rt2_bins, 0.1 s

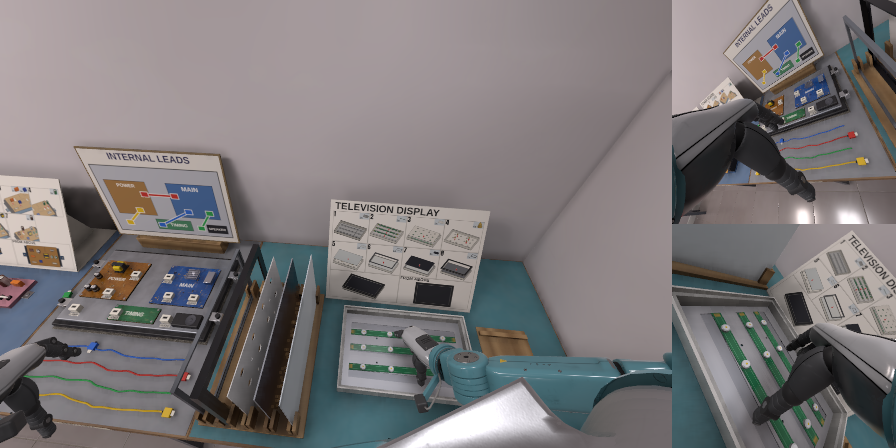R 272 -281 49, 5 -1 -100, 100 -1 5, 71, tips 15 -12 123, 15 105 124, 6 43 74. L 375 347 246, 0 0 -100, -100 0 0, 96, tips 15 12 123, 21 -106 124, 4 -106 125. Base. Head -20 45. Camera 96 -28 751, 67 -25 -70, -35 -94 0

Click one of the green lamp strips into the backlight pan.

0 130 127 129 128 129 141 65 128 128 128 128 128 128 128 128 128 128 128 128 128 128 128 0 128 128 128 128 128 128 128 128 128 128 128 128 128 128
